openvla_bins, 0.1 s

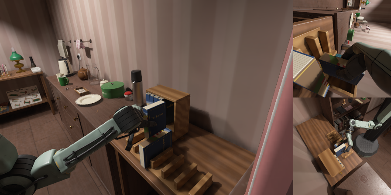R 15 112 740, 70 24 68, -63 -24 74, 29, tips 21 32 148, 28 80 150, 5 80 150, -16 80 146. Camera 525, -6 -91 -40

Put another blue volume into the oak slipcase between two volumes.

130 127 130 127 126 128 33 127 128 128 128 128 128 128 128 128 128 127 128
